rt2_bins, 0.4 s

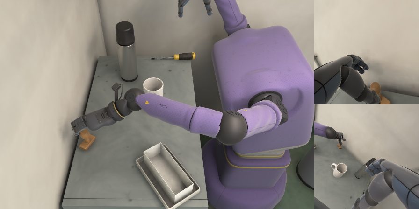R 414 17 343, 0 0 -100, 100 0 0, 83, tips 17 -11 104, 26 92 107, 7 92 107. L 778 341 109, 49 -17 -85, -74 -60 -31, 65, tips 17 -1 107, 26 -81 107, 7 -81 107. Camera 538 890 814, 1 -68 -74, -100 -1 0

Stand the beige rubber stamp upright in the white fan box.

0 128 128 128 128 128 128 0 128 128 128 128 128 128 128 128 128 136 126 102 128 126 130 109 128 126 128 128 130 128 128 130 128
